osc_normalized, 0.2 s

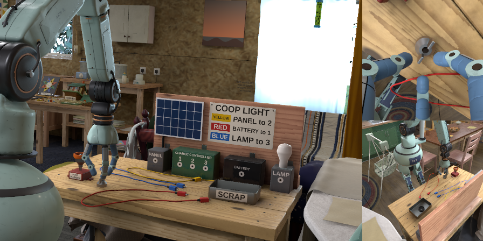R 425 79 48, 0 0 -100, 30 -95 0, 33, tips 0 -24 146, 21 12 147, -21 12 146. Base. Camera -693 -761 431, 88 45 -15, 47 -88 6

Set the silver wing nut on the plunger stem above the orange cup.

[-0.003, -0.006, -0.073, 0.000, 0.000, 0.000, 0.62, 0.000, -0.015, 0.000, 0.013, 0.007, 0.000, -0.013, 0.007, 0.000, 0.000, 0.000, 0.000]
